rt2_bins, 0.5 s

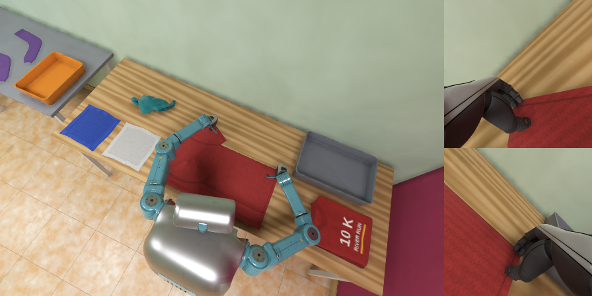R 626 -244 16, 0 0 -100, 100 2 0, 33, tips 16 22 124, 21 71 125, 4 71 125. L 739 262 16, 0 0 -100, -100 -2 0, 33, tips 15 -23 125, 21 -71 125, 4 -71 125. Base. Camera 18 -45 1296, 43 13 -90, 43 -90 8

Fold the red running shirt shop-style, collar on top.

0 126 128 127 128 128 128 199 128 133 128 128 123 128 128 122 128 126 128 127 128 128 128 198 128 123 128 128 133 128 128 133 128 128 128 128
